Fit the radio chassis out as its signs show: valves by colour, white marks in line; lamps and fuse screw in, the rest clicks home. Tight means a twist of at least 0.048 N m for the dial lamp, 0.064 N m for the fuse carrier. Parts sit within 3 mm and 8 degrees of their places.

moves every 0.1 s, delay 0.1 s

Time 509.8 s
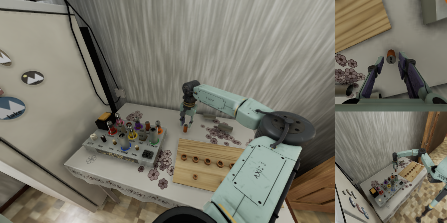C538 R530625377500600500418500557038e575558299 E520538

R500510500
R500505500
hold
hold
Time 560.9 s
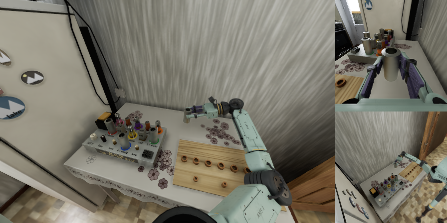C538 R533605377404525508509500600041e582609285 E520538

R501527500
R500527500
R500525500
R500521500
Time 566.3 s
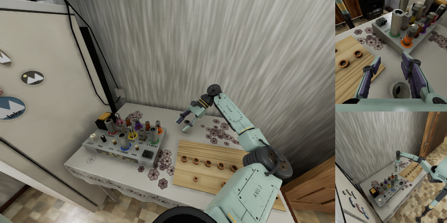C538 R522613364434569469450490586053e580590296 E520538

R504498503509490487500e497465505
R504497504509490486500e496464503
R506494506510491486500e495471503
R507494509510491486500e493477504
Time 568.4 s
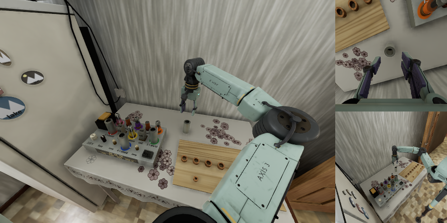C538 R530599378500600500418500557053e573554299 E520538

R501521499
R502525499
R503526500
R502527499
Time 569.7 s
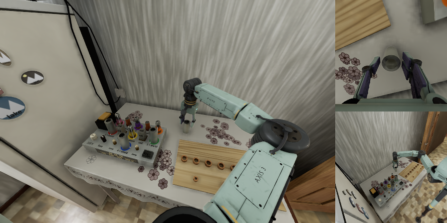C538 R532621377500600500418500557056e576565299 E520538

hold
hold
hold
hold
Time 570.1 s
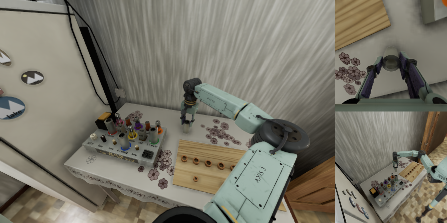C538 R532621377500600500418500557042e576565299 E520538

hold
hold
hold
hold
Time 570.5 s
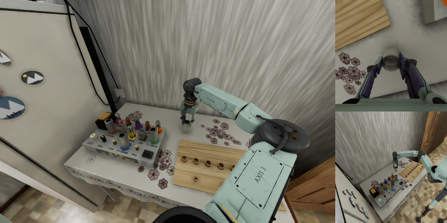C538 R532621377500600500418500557041e576565299 E520538

R500494500
R500486500
R499477500
R497470499
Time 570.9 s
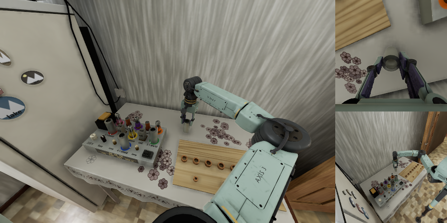C538 R531620377500600500418500557041e576564299 E520538

R490463498500499500500
R483459496500497500500
R474460494500497500500
R468463492499497500500
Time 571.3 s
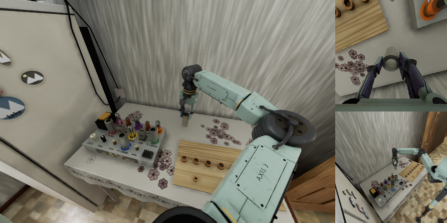C538 R528606377500600500417500556041e573556300 E520538

R463468490499497500500
R461474490500497500500
R458477489500497500500
R456480489500497500500
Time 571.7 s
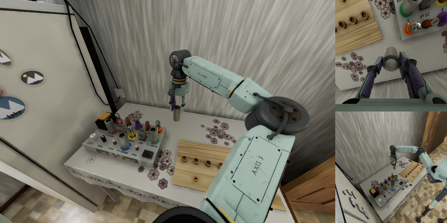C538 R514590373500600500415501552041e566549304 E520538

R455483489500497501500
R454485488500496501500
R454488488500496500500
R453490487500497500500
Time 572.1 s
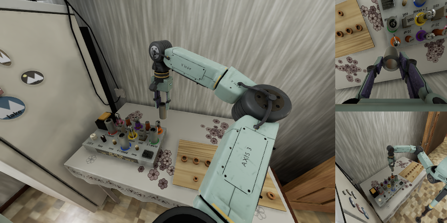C538 R492581368500600500412500547041e557543309 E520538

R452493488500497501500
R452495488500497501500
R453499488499497500500e469492512
R453503488500497500500e470496512
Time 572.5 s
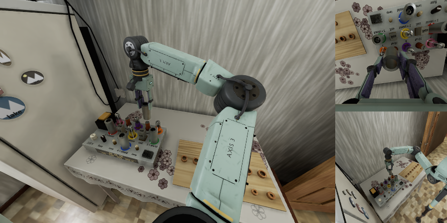C538 R471578362500600500410500543041e545540315 E520538

R458508489500497501500e474510517
R466513491500497501500e479517517
R479516495500497500500
R490517497500497500500
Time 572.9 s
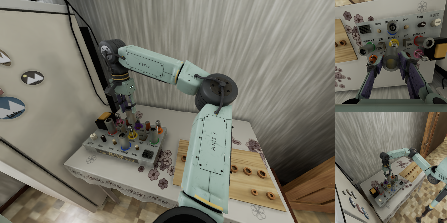C538 R453581358500600499408500539041e533542322 E520538

R497512498500497501500
R499506500500497501500
R500502500500498500500
hold
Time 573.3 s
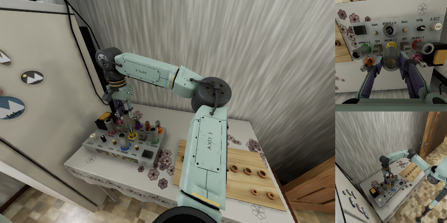C538 R450586357500600499406500535041e532545324 E520538

hold
hold
hold
R500504500
R500509500
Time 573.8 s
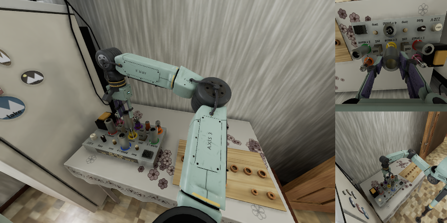C538 R451586357500600500406500534041e532545324 E520538

R500516501
R500521501
R500525500
R500525499
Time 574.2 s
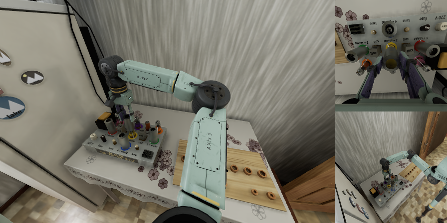C538 R450594357500600499406500534041e533548325 E520538

R500523499
R500519500
R500515500
R501512500
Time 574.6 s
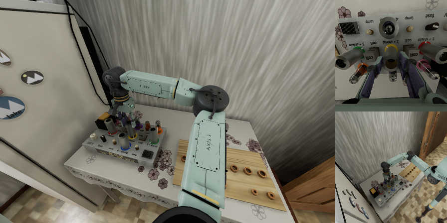C538 R450604357500600499406500534041e534552326 E520538

R501510500
R500510500
R499512500
R500514500
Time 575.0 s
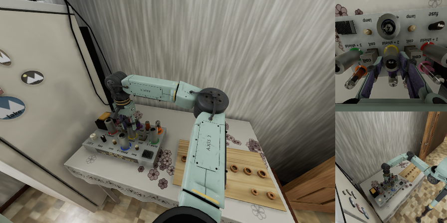C538 R450607357500600500406500534041e535555327 E520538

R501515500
R501514500
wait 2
R501507500
R501501500499500499510
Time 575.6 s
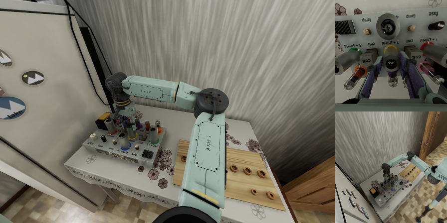C538 R450608357499600500406499534041e535555327 E520538

R501500500499500499509
R500498500
hold
R500498500
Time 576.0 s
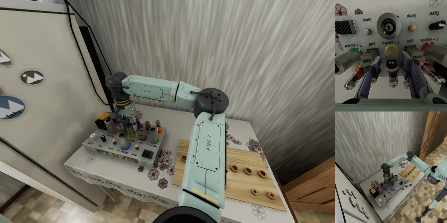C538 R451608357500600500406500534050e535555326 E520538

R500494500
R500487500
R500479500
R500474499500500500525
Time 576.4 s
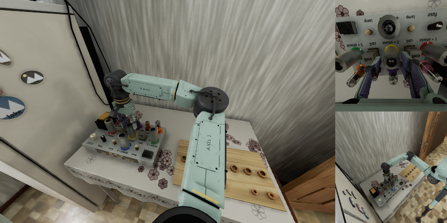C538 R451605357500600499406500534050e535553326 E520538

R502471495
R505472490
R510472483
R512475478
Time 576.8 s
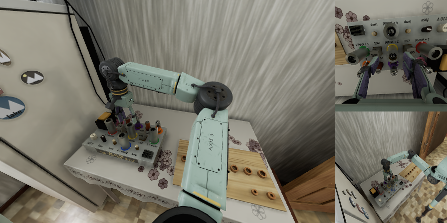C538 R452593355500600500406500534065e535548324 E520538

R510481479
R507489485
R504495493
hold
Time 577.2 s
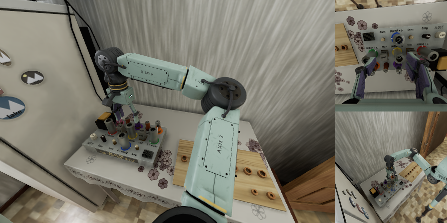C538 R456584346500600500406500534075e540543320 E520538

hold
hold
hold
hold
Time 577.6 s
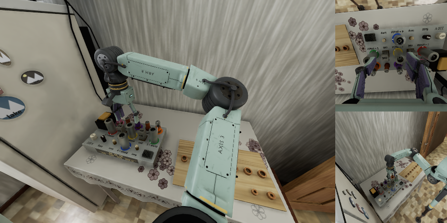C538 R456584346500600500406500534075e540543320 E520538

hold
hold
hold
hold
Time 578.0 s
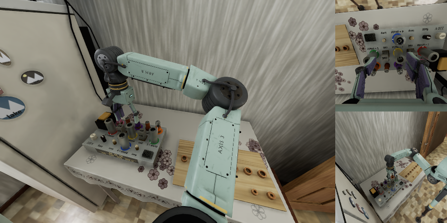C538 R456584346500600499406500534075e540543320 E520538

done
